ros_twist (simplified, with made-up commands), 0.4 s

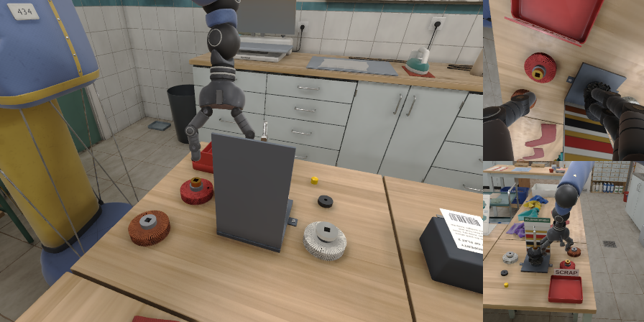R 786 -219 135, 5 -37 -93, 99 15 -1, 100, tips 0 -62 177, 15 60 178, -15 61 178. Camera 951 -726 460, -18 82 -54, 98 22 1

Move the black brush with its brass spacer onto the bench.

twist: {linear: {x: 0.204, y: -0.005, z: 0.037}, angular: {x: 0.00, y: 0.00, z: 0.00}}
gripper: {position: 0.101}
thumb: {thumb_x: 0.000, thumb_y: 0.000, thumb_z: 0.000}
index: {index_x: 0.000, index_y: 0.000, index_z: 0.000}
middle: {middle_x: 0.000, middle_y: 0.000, middle_z: 0.000}
